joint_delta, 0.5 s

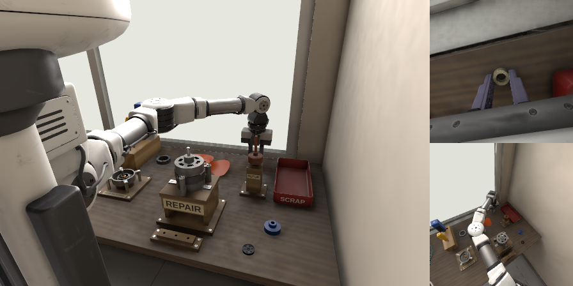R joints -7 92 95 58 86 87 130, 858 -246 17, 0 1 -100, 0 -100 -1, 27. Torso joints 566. Base. Camera -5 -356 471, 87 28 -41, 29 -96 -3

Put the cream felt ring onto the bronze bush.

R435546473599474535465499 B500500500
